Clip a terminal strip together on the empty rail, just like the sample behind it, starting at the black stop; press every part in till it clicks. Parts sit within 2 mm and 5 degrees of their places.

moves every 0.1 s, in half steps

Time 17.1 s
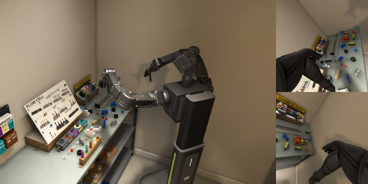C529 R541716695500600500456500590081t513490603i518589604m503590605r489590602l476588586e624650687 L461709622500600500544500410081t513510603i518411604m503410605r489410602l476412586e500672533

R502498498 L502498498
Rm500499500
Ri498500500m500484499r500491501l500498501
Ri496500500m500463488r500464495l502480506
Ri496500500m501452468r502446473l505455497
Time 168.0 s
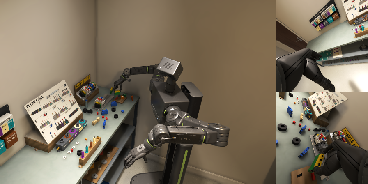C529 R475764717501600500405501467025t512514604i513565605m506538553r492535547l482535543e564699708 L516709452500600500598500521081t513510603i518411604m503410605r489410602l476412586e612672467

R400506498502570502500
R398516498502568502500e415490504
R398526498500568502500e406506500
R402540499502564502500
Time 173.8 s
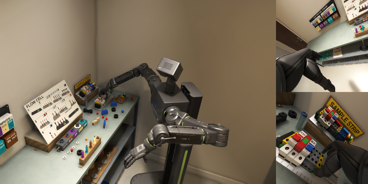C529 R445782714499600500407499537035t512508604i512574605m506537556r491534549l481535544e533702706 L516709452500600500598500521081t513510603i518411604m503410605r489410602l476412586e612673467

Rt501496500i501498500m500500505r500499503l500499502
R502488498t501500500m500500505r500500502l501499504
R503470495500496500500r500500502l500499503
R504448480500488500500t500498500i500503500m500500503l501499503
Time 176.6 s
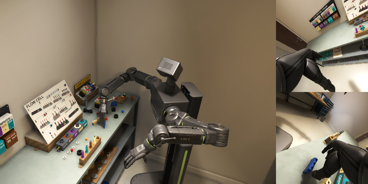C529 R459775626500600500504500400040t513503604i512575605m506537562r491534556l482533550e508708694 L516709451500600500598500521081t513510603i518411604m503410605r489410602l476412586e612673467

hold
hold
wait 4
R502506502500504500500
R502514502500506502500
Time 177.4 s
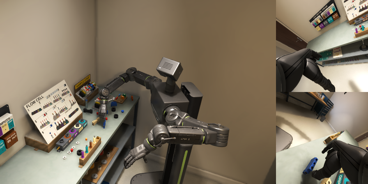C529 R458776626500600500503500400040t513503604i512575605m506537562r491534556l482533550e508708694 L516709451500600500598500521081t513510603i518411604m503410605r489410602l476412586e612673467

R501526504500510500500
R503534505500510500500
R501538504500508500500
R502536502t500504500i500496500
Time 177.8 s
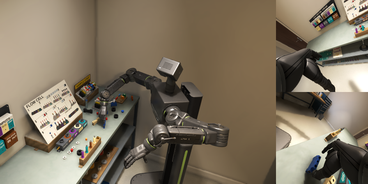C529 R459781626500600500498500400040t513503604i512575605m506537562r491534556l482533550e508710694 L516709451500600500598500521081t513510603i518411604m503410605r489410602l476412586e612673467

R502530502t500507500i500494500
R502522500i500494500
R502514500t500505500i500494500
R502508500t500504500i500495500
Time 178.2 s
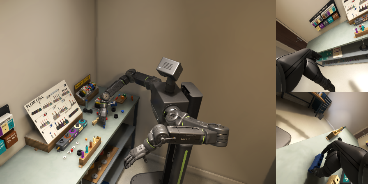C529 R459785626500600500498500400030t513510604i512568605m506537562r491534556l482533550e508711693 L516709451500600500598500521081t513510603i518411604m503410605r489410602l476412586e612673467

Rt500504500i500495500
Ri500495500
Ri500497500
Rt501509500i501491499m500500499r500500498l500500498
Rt501516498i502485497m500500497l501500498
Rt501518497i502483496r500500497
Rt501519496i502481496m500500497l501501498
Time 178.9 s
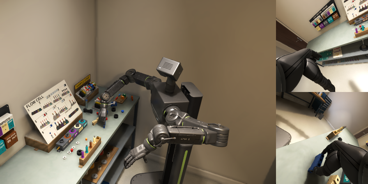C529 R459785626500600500498500400025t513513604i513564605m506537560r491534554l482533549e508711693 L516709451500600500598500521081t513510603i518411604m503410605r489410602l476412586e612673467

Rm500500497r500500498
R502490500r500500498l500500498
R502472502m500500497r500500498l500500498
R501446504500502500500
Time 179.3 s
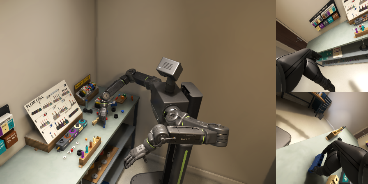C529 R458784626500600500498500400025t513513604i512564605m506537557r492534551l482533546e508711694 L516709451500600500598500521081t513510603i518411604m503410605r489410602l476412586e612673467

R500418508500504500500t501518497m500500498r500500498l500500498
R500398520500512500500m500500498r500500498
R497386540500524500500
R496390567500538500500m500501498r500501498l500501498
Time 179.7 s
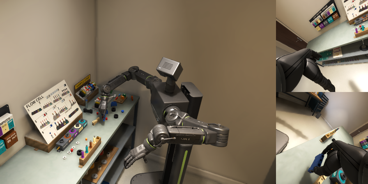C529 R458768630500600500490500401025t513513604i512564605m506537554r492534549l482533544e512706697 L516709451500600500598500521081t513510603i518411604m503410605r489410602l476412586e612673467

R492402590500552500500
R491420607498560500500
R489438616498566500500
R488454620500568500500
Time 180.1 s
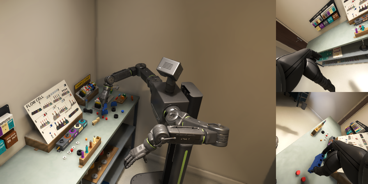C529 R456755647500600499458499409026t513513604i512564605m506538553r492535548l482534543e526701704 L516709452500600500598500521081t513510603i518411604m503410605r489410602l476412586e612673467

R488464620500570500500t501519496r500501499l500501500
R488474620500570500500
R487482622500572500500e564494514 Le500500500
R487488622502570500500
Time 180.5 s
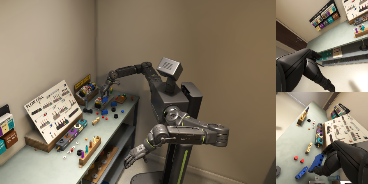C529 R454751666500600499427499432025t513513604i512564605m506538553r492536547l481535543e537698707 L516709452500600500598500521081t513510603i518411604m503410605r489410602l476412586e612673467

R487492622502570500500
R488500620502570500500
R488504620502570500500
R487510622502572500500
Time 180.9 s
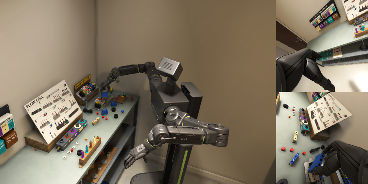C529 R451751685500600500406500465025t513513604i512564605m506538553r492536547l481535543e544698709 L516709452500600500598500521081t513510603i518411604m503410605r489410602l476412586e612673467

R487514622502572500500
R487524622500570502500
R487534622502570502500
R489550616502568500500
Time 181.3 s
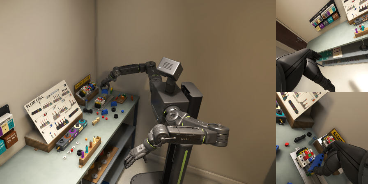C529 R449755705500600499400500503025t513513604i512564605m506538553r492536547l481535543e546697709 L516709452500600500598500521081t513510603i518411604m503410605r489410602l476412586e612673467

R488570610502564500500
R490588590502552500500
R494602564502538500500
R498598536502522500500
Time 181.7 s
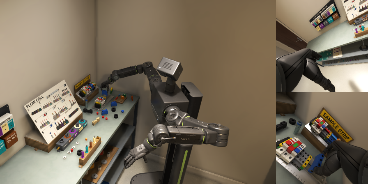C529 R447769719500600500405500531025t513513604i512564605m506538553r492536547l481535543e541698708 L516709452500600500598500521081t513510603i518411604m503410605r489410602l476412586e612673467

R499584516
R501558504
R502532500
hold
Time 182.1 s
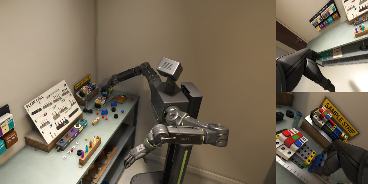C529 R447778720499600500406499533025t513513604i512564605m506538553r492536547l481535543e536700707 L516709452500600500598500521081t513510603i518411604m503410605r489410602l476412586e612673467

hold
hold
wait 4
R499502494500502500500
R497506487
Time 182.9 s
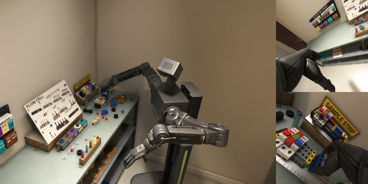C529 R447778720499600500406499534025t513513604i512564605m506538553r492536547l481535543e536700707 L516709452500600500598500521081t513510603i518411604m503410605r489410602l476412586e612673467

R495508485498502500500
R495508485
R497508487
R499506487
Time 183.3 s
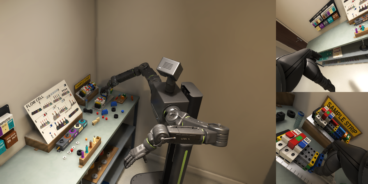C529 R446780717500600500406500534025t513513604i512564605m506538553r492536547l481535543e534701707 L516709452500600500598500521081t513510603i518411604m503410605r489410602l476412586e612673467

R500508492
R501510496
R500512498
R502512498
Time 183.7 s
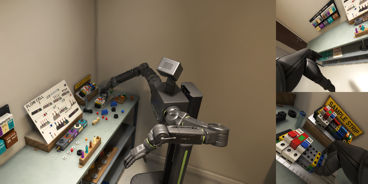C529 R446781716500600499406500534025t512513604i512564605m506538553r492536547l481535543e533701707 L516709452500600500598500521081t513510603i518411604m503410605r489410602l476412586e612673467

hold
hold
R502506500
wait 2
R502514500t501523495i504477494
R502520502t503535488i506465487m500500501
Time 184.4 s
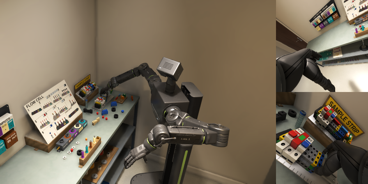C529 R446782716499600500406499535025t512513604i512564605m506538553r492536547l481535543e533701706 L517709451500600500598500521081t513510603i518411604m503410605r489410602l476412586e612673467

R503526503t504541484i507460482
R503530503t504542483i507459481
R503532505500500498500t506542483m500500499
R501536504r500501500
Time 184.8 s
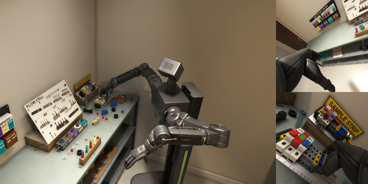C529 R446782716499600500406499535024t511515604i512565605m506538554r492536547l481535543e533702706 L517709451500600501598500521081t513510603i518411604m503410605r489410602l476412586e612672467

R501536506
hold
hold
hold
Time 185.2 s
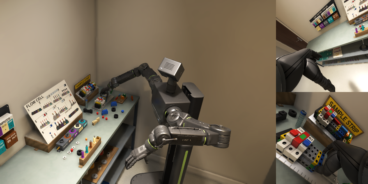C529 R447782716499600500406499535023t512516604i512566605m506538552r492536547l481535543e532702706 L518709451500600500598500521081t513510603i518411604m503410605r489410602l476412586e612672467

R497520505
R497508505t504531490i505466489
R495502503t501511498i501487499
R496498501t499500500i499501500
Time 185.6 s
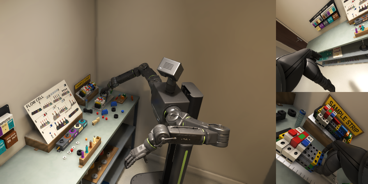C529 R446782717499600500406499535025t513514604i513565605m506538552r492536547l481535543e533702706 L517709452500600500598500521081t513510603i518411604m503410605r489410602l476412586e612673467

Rt498500500i498503500
Rt499500500i499504500
Rt500500499i500503500
Rt500496499i500506500m500500501r500499501l500500501
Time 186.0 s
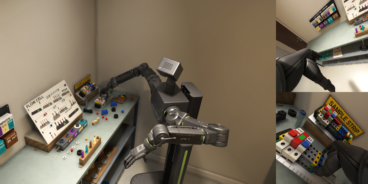C529 R446782716500600500406500535030t512511604i512569605m506538552r492536547l481535543e533701707 L516709452500600500598500521081t513510603i518411604m503410605r489410602l476412586e612673467

Rt500493500m500499505r500500503l500500502
Rt501493500i501503500r500499504l500499503
Rt501497501i501499501m500500505l501498505
R502488500t501500500m500500505r500498504
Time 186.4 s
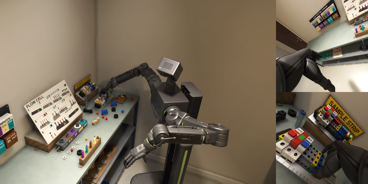C529 R446782717500600500406500535037t513505604i513573605m506537558r492535551l482534547e533701707 L516709452500600500598500521081t513510603i518411604m503410605r489410602l476412586e612673467

R502470498i500499500r500499504l500500502
R505448485500492500500t500498500i500503499m500499503r500498503l500500501
R509430461500480500500i500503500r500500502l500500501
R514426429500464500500i500503500e543488508 Le500500500
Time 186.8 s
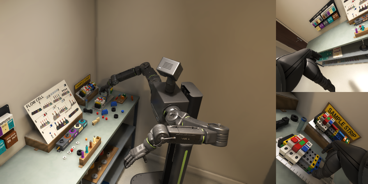C529 R446774713500600500404500529039t513504604i513575605m506536562r492534555l482533549e536700707 L516709452500600500598500521081t513510603i518411604m503410605r489410602l476412586e612673467

R519436398500448500500m500500501
R522454374500434500500l500500501
R524472362500428500500
R524486356498424500500
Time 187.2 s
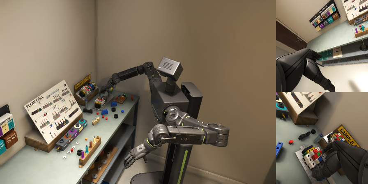C529 R449767694500600501400500495040t513503604i513575605m506537562r492534555l482533550e542698708 L516709452500600500598500521081t513510603i518411604m503410605r489410602l476412586e612673467

R524500354498424500500
R525514360498428500500
R522530372498434500500
R518542400498448500500
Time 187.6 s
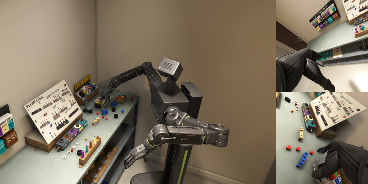C529 R453769673500600500409500458040t513503604i513575605m506537562r492534555l482533550e539699708 L516709452500600500598500521081t513510603i518411604m503410605r489410602l476412586e612673467

R513550433498466500500
R508544465500482500500
R505528485500492500500
hold
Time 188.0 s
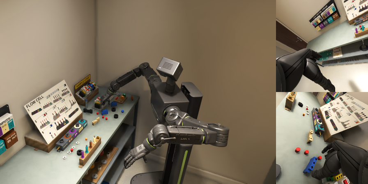C529 R454776667500600500414500448040t513503604i513575605m506537562r492534555l482533550e535700707 L516709452500600500598500521081t513510603i518411604m503410605r489410602l476412586e612673467

hold
R502500500
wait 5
R502506500
R502516500
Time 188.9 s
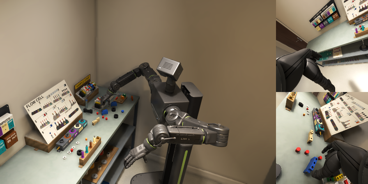C529 R454776667500600500415500448040t513503604i513575605m506537562r492534555l482533550e535700707 L516709452500600500598500521081t513510603i518411604m503410605r489410602l476412586e612673467

R502526500
R502534500
R502536500
R504536501t500504500i500497500
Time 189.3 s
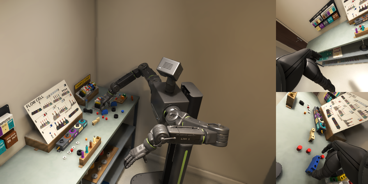C529 R454781667500600500415500448040t513503604i513575605m506537562r492534555l482533550e533701706 L516709452500600500598500521081t513510603i518411604m503410605r489410602l476412586e612673467

R504530501t500506500i500495500
R502520500i500495500
R502512500t500505500i500495500
R502508500t500504500i500495500
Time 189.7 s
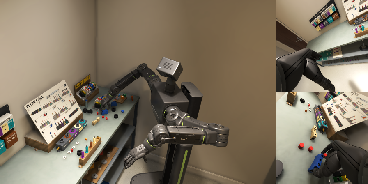C529 R454785667500600500415500448033t513508604i513570605m506537562r492534555l482533550e531702706 L516709452500600500598500521081t513510603i518411604m503410605r489410602l476412586e612673467

R502504500t500504500i500495500
Rt500504500i500495500
Rt500504500i500495500
Ri500496500
Rt501510499i501490499m500500498r500500498l501500498
Rt501517498i502484497m500500497
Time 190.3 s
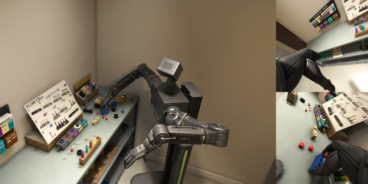C529 R454785667500600500415500448026t512512604i513565605m506537562r492534555l482533550e531703706 L516709452500600500598500521081t513510603i518411604m503410605r489410602l476412586e612673467

Rt501518497i502483496r500500497
Rt501520496i502481495m500500497l500500498
R502490500i502481496m500500497r500500498
R502472500r500500498l500500498
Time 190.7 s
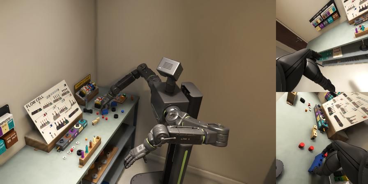C529 R454785667500600500415500448025t512513604i513564605m506537558r492534552l482533547e531703706 L516709452500600500598500521081t513510603i518411604m503410605r489410602l476412586e612673467

R502444502m500500497r500500498l500500498
R501414506500502500500
R499392514498506500500m500500497r500500498l500501498
R497376530500514500500e550482513
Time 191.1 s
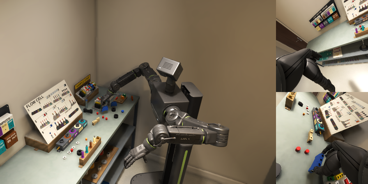C529 R454774668500600500414500449024t512514604i513565605m506537555r492534550l482534545e536700707 L516709452500600500598500521081t513510603i518411604m503410605r489410602l476412586e612673467

R496378554500524500500e555484512
R494388581500536500500m500501499r499501498l500501499e552488507
R493410605500548500500e546492506
R489434623500556500500
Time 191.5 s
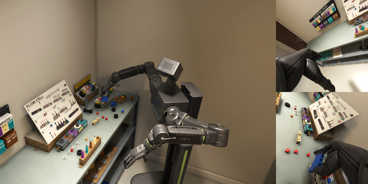C529 R453756678500600500407500464025t512514604i513565605m506537553r491535548l482535544e544697709 L516709451500600500598500521081t513510603i518411604m503410605r489410602l476412586e612673467

R489458633500562500500
R487478641500566500500
R487502643500566500500t502518497m500500499r500501499l500500499
R487524641502566500500
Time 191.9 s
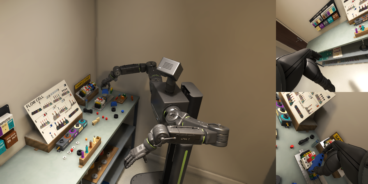C529 R451751700500600499400500498025t512514604i513565605m506538553r491535547l482535543e547697709 L516709452500600500598500521081t513510603i518411604m503410605r489410602l476412586e612673467

R488550630502560500500
R490578612502552500500
R491600586502540500500
R496612556502526500500
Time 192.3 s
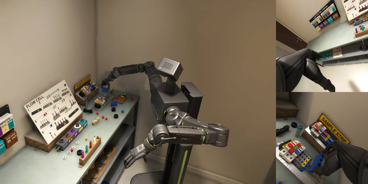C529 R449761719501600499404501528025t513513605i513564605m506538552r491536547l481535542e543697708 L516709452500600500598500521081t513510603i518411604m503410605r489410602l476412586e612673467

R497606530502516500500
R501590513
R503562505
R504534501
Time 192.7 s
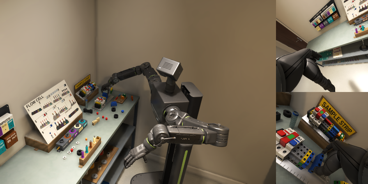C529 R448776723500600499406501535025t513513605i513564605m506538552r491536547l481535542e537700707 L516709452500600500598500521081t513510603i518411604m503410605r489410602l476412586e612673467

R502514500
hold
hold
hold
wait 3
